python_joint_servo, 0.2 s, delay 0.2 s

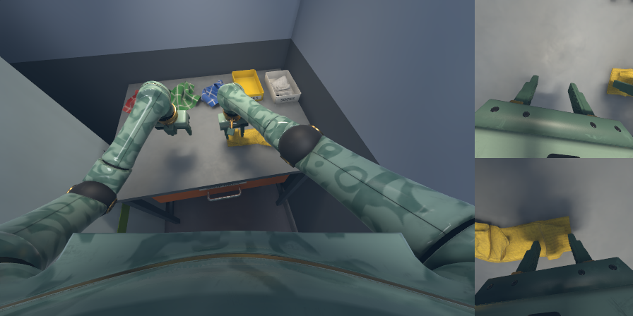R joints 63 -16 -49 30 61 -99 -122, 558 12 832, 3 -4 -100, -17 99 -4, 55. L joints 36 22 -28 98 71 -126 76, 522 222 895, 25 1 -97, 4 -100 0, 60. Torso joints 364. Base. Head 0 60. Camera 124 0 1384, 50 0 -87, 0 -100 0
right.servo_j([1.100, -0.271, -0.860, 0.516, 1.059, -1.727, -2.132])
right.gripper.move(0.055)
left.servo_j([0.631, 0.392, -0.488, 1.703, 1.246, -2.200, 1.320])
left.gripper.move(0.060)
torso.move(0.364)
base.move(0.000, 0.000, 0.000)
head.move(-0.001, 1.049)

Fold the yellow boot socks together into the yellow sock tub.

right.servo_j([1.133, -0.325, -0.878, 0.352, 1.029, -1.602, -2.220])
